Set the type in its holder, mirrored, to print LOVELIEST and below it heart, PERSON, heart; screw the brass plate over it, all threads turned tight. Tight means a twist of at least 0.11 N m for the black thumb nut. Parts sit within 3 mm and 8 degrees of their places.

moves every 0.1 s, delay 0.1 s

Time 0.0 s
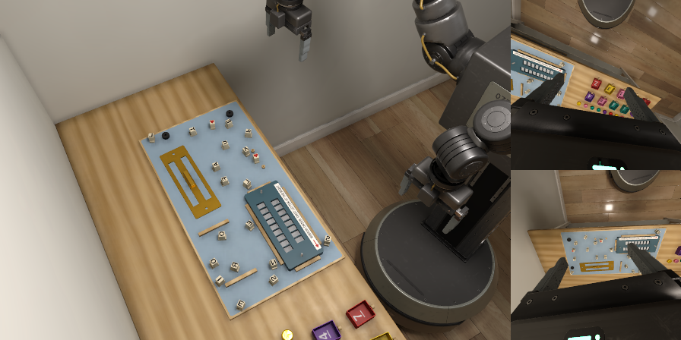C557 R520706480500600500563500423110e576636512 L591726373500600500563500423110e657634365

hold
B500500497
B500500488
B500500476
R500500502 B500500464
B500500454
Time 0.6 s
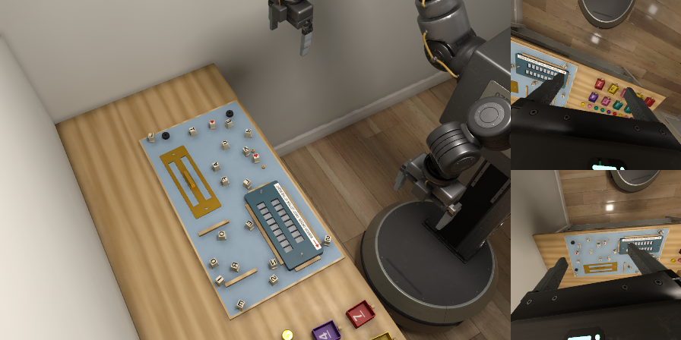C557 R522706487500600500559500420110e578636516 L588726377500600500560500420110e654634366

R500500503 L500500502 B500500444
R501500502 L500500502 B500500436
B500500431
B500500427
B500500424
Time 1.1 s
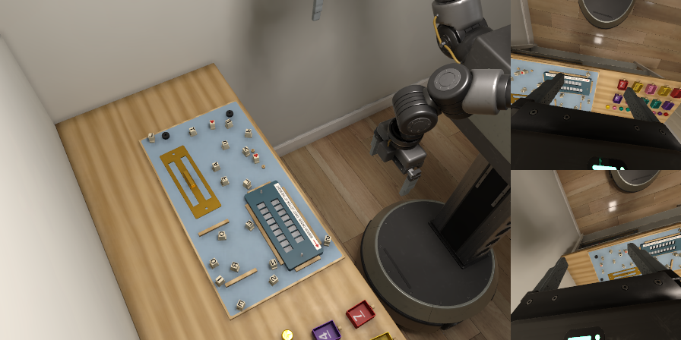C557 R536706523500600500539500408110e596636536 L574726400500600500539500408110e638634373

L500499500 B500500424
B500500424
B500500426
B500500432
B500500440
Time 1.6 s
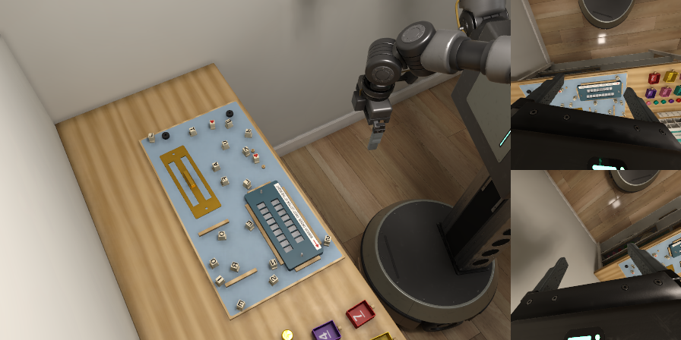C557 R564706561500600500512500401110e626636557 L566726432500600500512500401110e619634388

B500500447
L500500498 B500500457
B500500468
R499499498 L500500498 B500500478
B500500490
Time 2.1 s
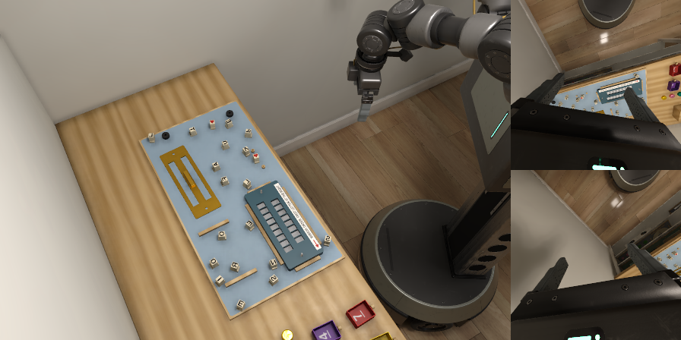C557 R585706579500600500495500400110e647636565 L565726452500600500495500400110e609634401

R498500498 L499500498 B505500502
B515500513
B527501524
R494501499 B538501533
L494503498 B548502540
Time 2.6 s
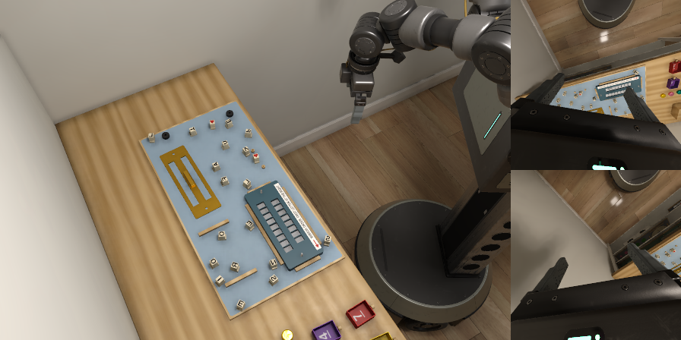C557 R572705575499600500499500400110e639636564 L558725447499600500499500400110e604634399

R495501498 B556502546
B561503550
L500500498 B563503552
B563503553
B562503551
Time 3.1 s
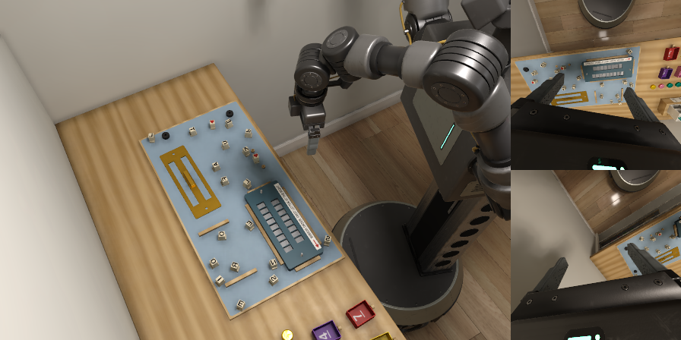C557 R517706552500600500517500401110e587636554 L527726423500600500517500401110e583634386

R501499499 B557503547
B551502541
B541502532
B530501525
B519501515
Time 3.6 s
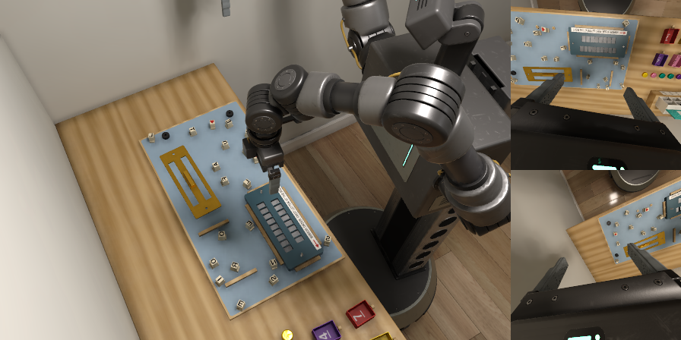C557 R473706523501600500533500406110e541636536 L504726398501600500533500406110e565634370

R505498504 L504498503
hold
R504499503
hold
hold
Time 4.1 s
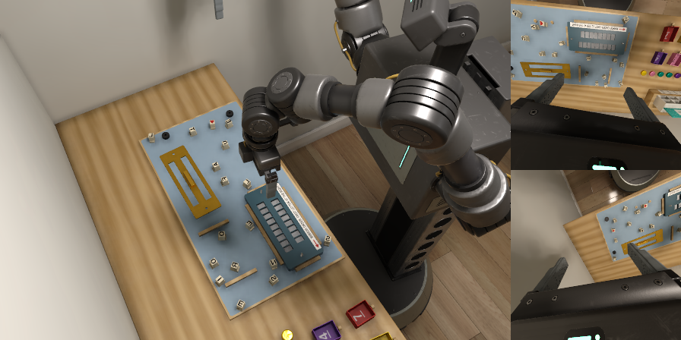C557 R471706522500600500534500406110e534636533 L503725397500600500534500406110e562634367

hold
hold
hold
R502500500500500500460 L502500501500500500460 B500500500
R502505496500499500460 L502505498500498500460
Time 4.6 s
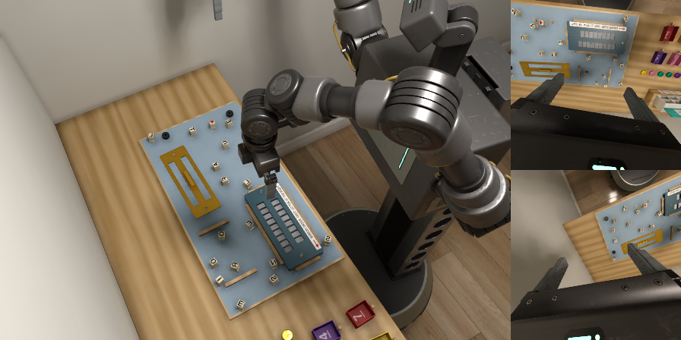C557 R470706521500600500534500406110e534636533 L502726396500600500534500406110e562634367

R502511491500497500460 L502512493500495500460
R503521484500493500460 L504523488500491500500
R506532477500490500460 L507533484500488500500
R508541471500489500460 L509541480500485500460e483515475
R510545467499487500472 L510547477500482500460e478523467
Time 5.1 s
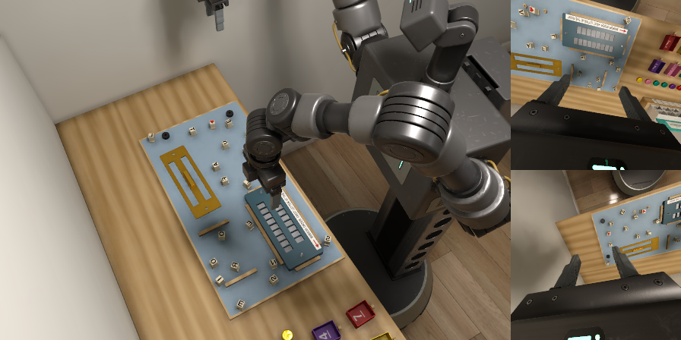C557 R473717513500600500545500410052e532640537 L505737391500600500548500412083e559636362

R510547465499486500500e476524511 L510549476500481500460e475531460
R510547465500486500500e472524505 L510549476500481500469e474537458
R509547466500487501500 L510549477500482500500e476541459
R510547466499487500500 L511548477500482500500e479541464
R511547465499486500500 L510543479500483501500e484537470
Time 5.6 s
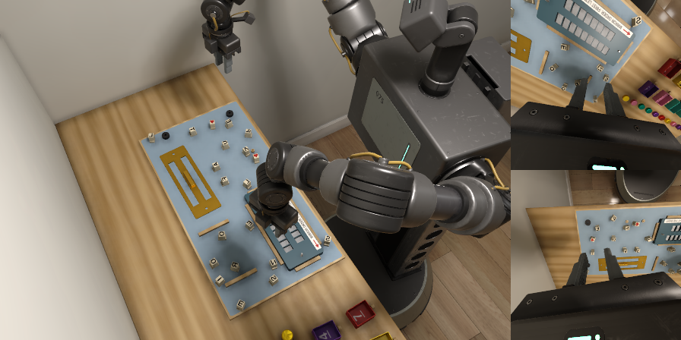C557 R477740497500600501563501423031e519650539 L509761379500600500573500432031e546654342

R510547466500486500500e464522480 L509537482500486501500e488536474
R509543470500488500500e465527481 L506527487500490500500e492527482
R507536475499490500500e470528485 L503516492500494500500e496515491
R505526482499492500500e478521488 L502506497499497500500e498506497
R504515490499495500500 Le499502500
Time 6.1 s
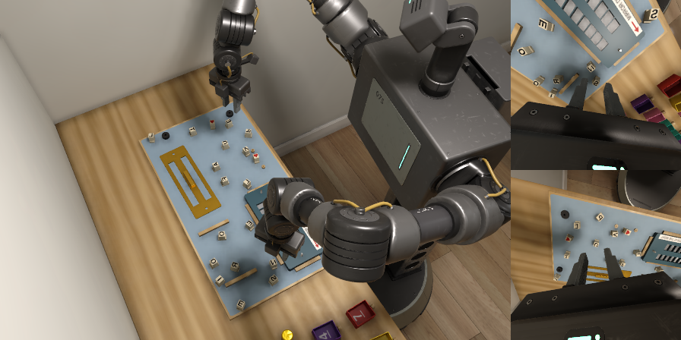C557 R482764479500600500580500440031e501662529 L513779371500600500587500450031e540670330

R503507495 L501499501
hold
R500500500500500500500
hold
hold
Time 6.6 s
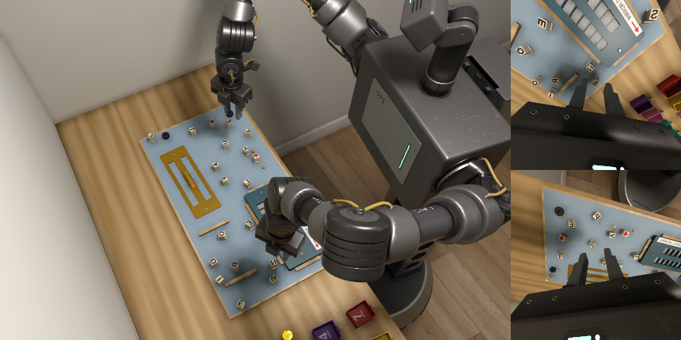C557 R483768477500600500582500443031e498665527 L513779371500600500587500451031e539670330

hold
L496500500501499500500
L489500500501498500500
L479506500500497500500
L470513500500495500500e487520507
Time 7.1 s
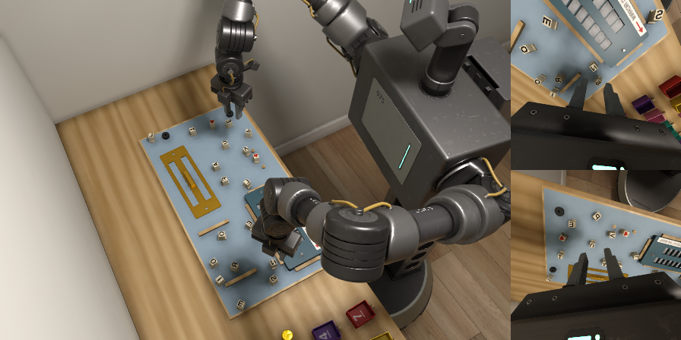C557 R483768477500600500582500443031e498665527 L511779371500600500588500452031e539671330

L462519500500494500500e483530508
L458523500500493500500
L461524500500493501500
L467522500499494501500
L476518500
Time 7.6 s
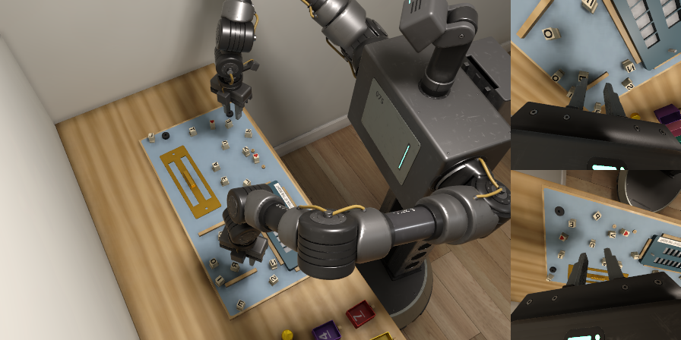C557 R483768477500600500582500443031e498665527 L490790371500600500593500463031e531685336

L485514500500498501500
L493507500
hold
L500500500
hold
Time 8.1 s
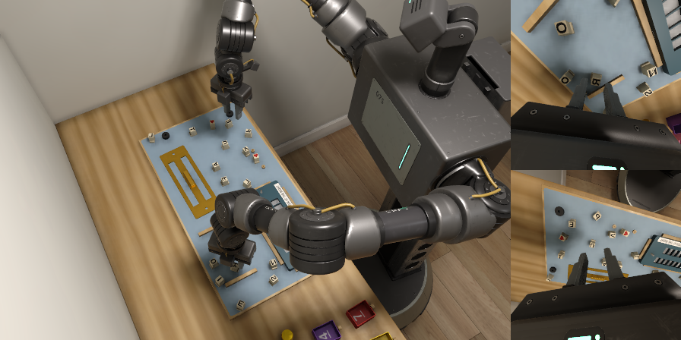C557 R483768477500600500582500443031e498665527 L484795371500600500594500466031e527691341

hold
L500505500
L501510500e498511498
L501513499e497515498
L500513499e498515497
L500510500e498511500
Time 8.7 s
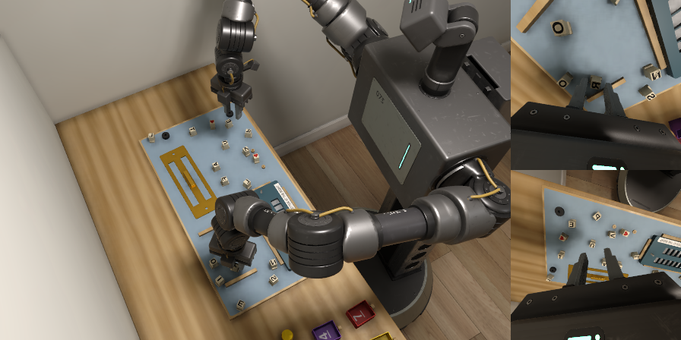C557 R483768477500600500582500443031e498665527 L485798371500600500594500466031e527695340

L500506500e499506500
L500502500
hold
hold
hold
L500500500500500500469
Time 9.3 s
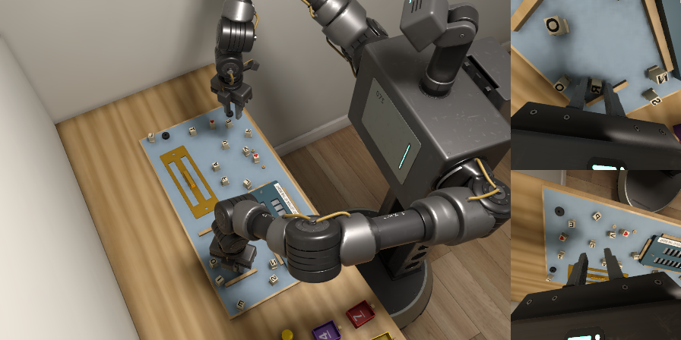C557 R483768477500600500582500443031e498665527 L485802371500600500594500466031e526698339

hold
hold
hold
hold
hold
L500495500
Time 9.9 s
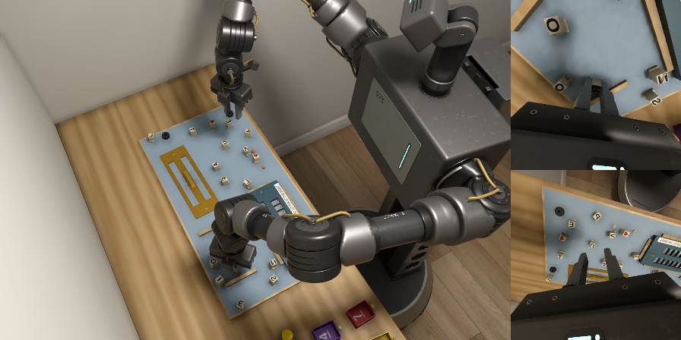C557 R483768477500600500582500443031e498665527 L485802371500600500594500466016e526698340

L500486500
L501479500
L502475501
L505477505500497499500
L511483512500492499500
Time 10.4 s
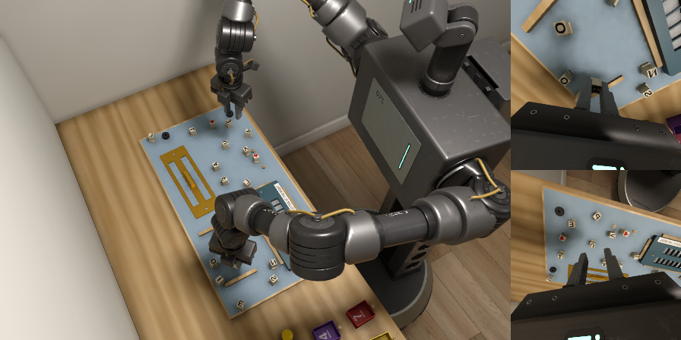C557 R483768477500600500582500443031e498665527 L485794371499600500594501466016e528692339

L519490521500487500500
L527495529500481500500
L533497535500477500500
L536498538500476499500
L537499540500475499500
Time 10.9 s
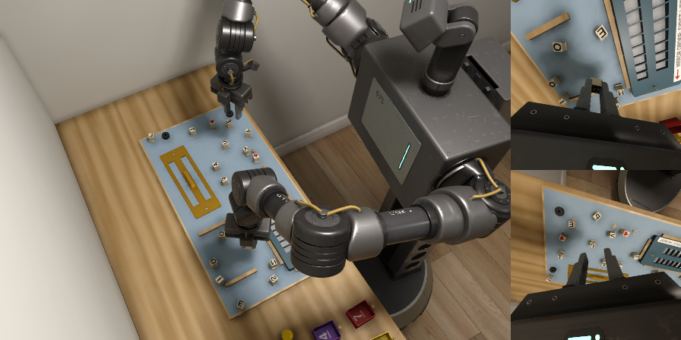C557 R483768477500600500582500443031e498665527 L496789384500600500600500493016e528689340

L537501540500474500500
L536502537500475500500
L532503533500478499500
L524504526500483499500
L516506518500488500500
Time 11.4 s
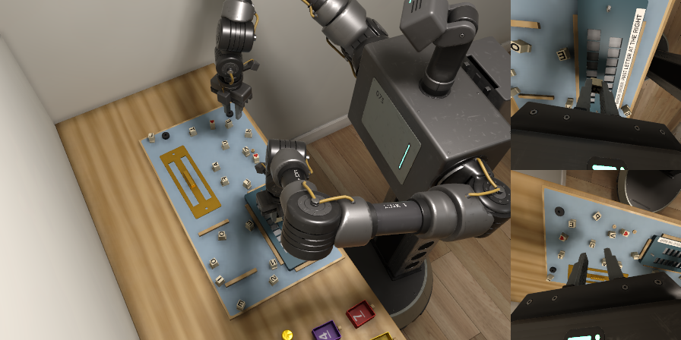C557 R483768477500600500582500443031e498665527 L516789403500600500593500537016e524693350

L509505509500494500500
L504503503
hold
hold
hold
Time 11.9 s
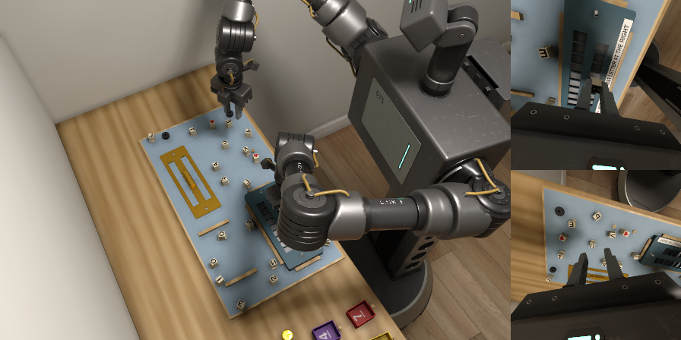C557 R483768477500600500582500443031e498665527 L520791408500600500588500547016e523696354

L500505500500499500500e500500502
L499511500
L499513499
L500513500
L501512500
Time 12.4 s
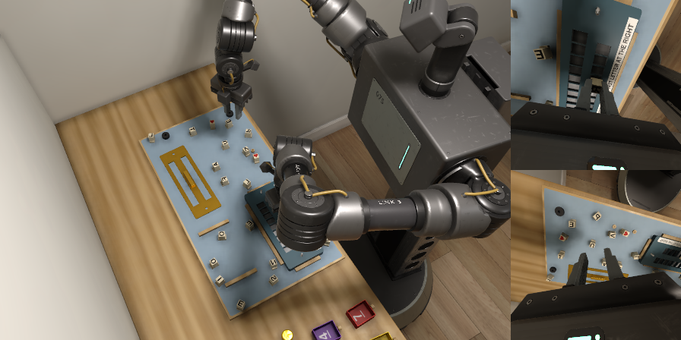C557 R483768477500600500582500443031e498665527 L520795408500600500588500548016e523698355

L500509500
L500506500
L501507500
hold
hold
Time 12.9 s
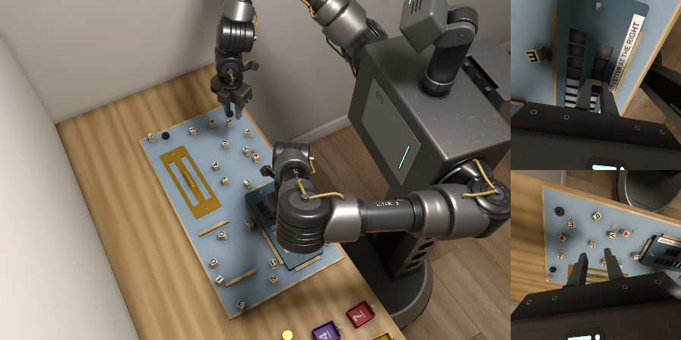C557 R483768477500600500582500443031e498665527 L520800408500600500588500548016e522701355

hold
hold
L501500500501500500510
L501500500501500500506
hold
hold
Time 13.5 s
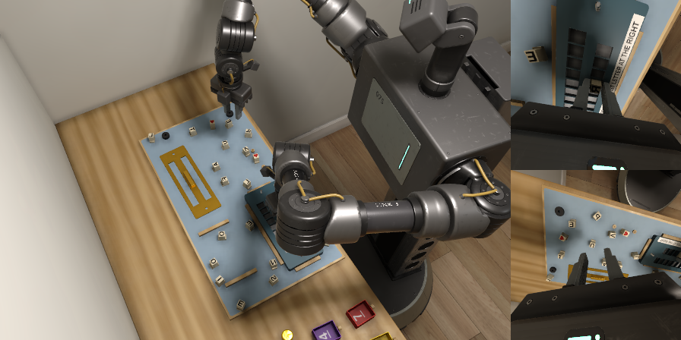C557 R483768477500600500582500443031e498665527 L520800408500600500588500548023e522702355

L500499500
L500494500
L500488500
L500485499
L503484498500497500500
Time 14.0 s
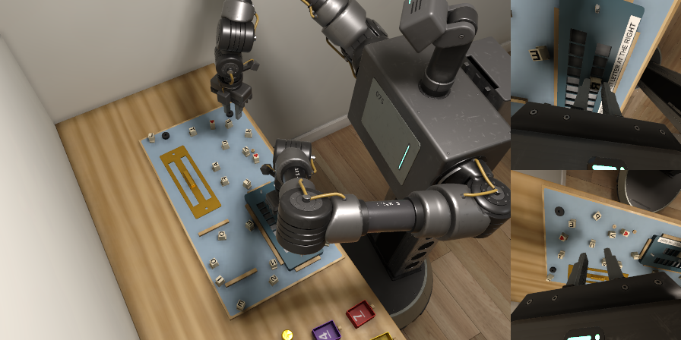C557 R483768477500600500582500443031e498665527 L520797408500600501588500548022e523700354

L512486493499491500500
L523490486500483500500
L536495478500473500500
L545500472500465499500
L547504471500464499500
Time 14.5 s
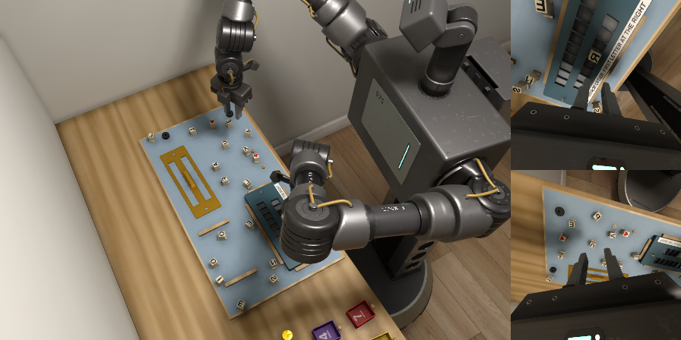C557 R483768477500600500582500443031e498665527 L532791401500600500568500573022e524696348

L542506475500468500500e502503487
L531508482500476500500
L519509489499485499500
L509507495499493499500
hold
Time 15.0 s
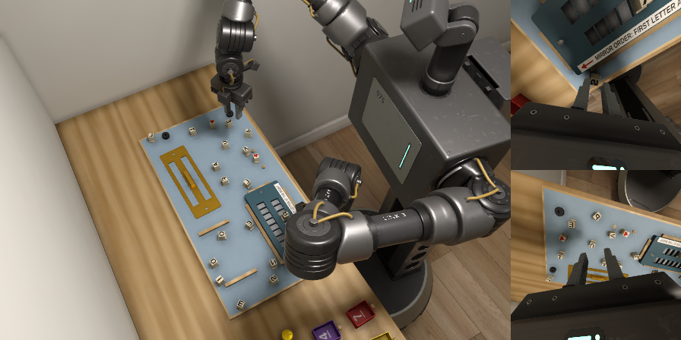C557 R483768477500600500582500443031e498665527 L549795390500600500530500595022e525699342

hold
L500499500500500500500
L500500500
L499505499500498500500
L499510498500497500500
L499512498
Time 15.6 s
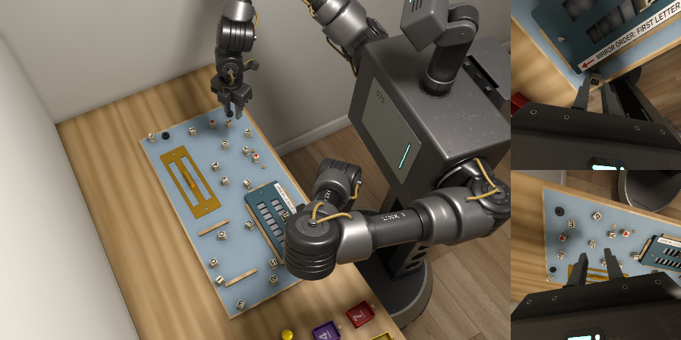C557 R483768477500600500582500443031e498665527 L549796390500600500528500596022e525700342

L500512500500499500500
L500509500
L500506500
hold
hold
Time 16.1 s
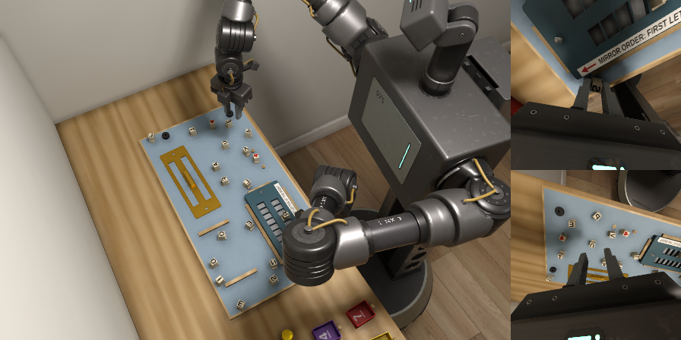C557 R483768477500600500582500443031e498665527 L549802390500600500526500597022e525706341

hold
L500500500500500500478
hold
hold
hold
L500495500
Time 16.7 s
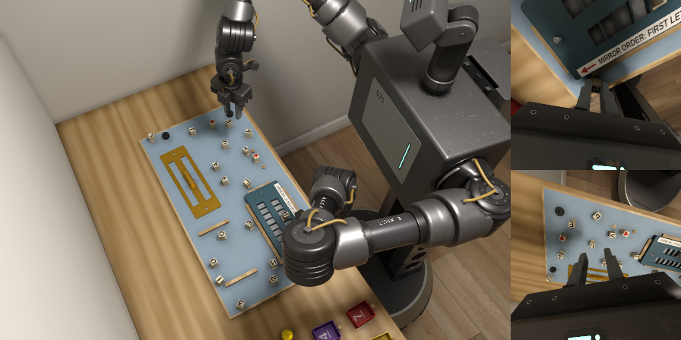C557 R483768477500600500582500443031e498665527 L549802390500600500526500597016e525706341

L500486500
L500479500
L501475500500499500500
L498478500500493500500
L494484499500485499500
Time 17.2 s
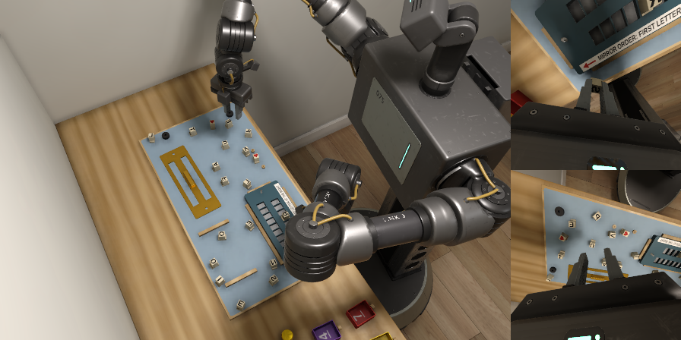C557 R483768477500600500582500443031e498665527 L548794390500600500525500597016e526698341

L489491499500475499500
L483495499500465500500e504490493
L481498499500458500500e504492494
L479498498500453500500
L479498498500452500500
